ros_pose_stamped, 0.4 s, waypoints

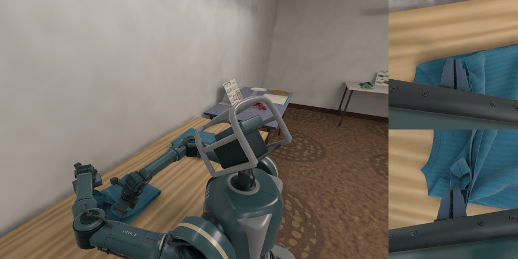R 486 173 847, 41 19 -89, 41 -91 0, 3. L 714 181 848, 48 -17 -86, -34 -94 0, 2. Base. Camera -116 482 1530, 52 -74 -43, -82 -58 1
right_pose: {position: {x: 0.4856, y: 0.1733, z: 0.8467}, orientation: {x: -0.950, y: -0.206, z: -0.228, w: 0.051}}
right_gripper: {position: 0.0031}
left_pose: {position: {x: 0.7138, y: 0.1814, z: 0.8483}, orientation: {x: 0.950, y: -0.170, z: 0.258, w: 0.044}}
left_gripper: {position: 0.0021}
base: {forward: 0.0000, left: 0.0000, turn_left: 0.000}

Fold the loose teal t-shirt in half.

right_pose: {position: {x: 0.4820, y: 0.1971, z: 0.8248}, orientation: {x: -0.950, y: -0.205, z: -0.229, w: 0.052}}
right_gripper: {position: 0.0018}
left_pose: {position: {x: 0.7140, y: 0.2050, z: 0.8263}, orientation: {x: 0.950, y: -0.170, z: 0.259, w: 0.044}}
left_gripper: {position: 0.0029}
base: {forward: 0.0001, left: -0.0001, turn_left: 0.000}
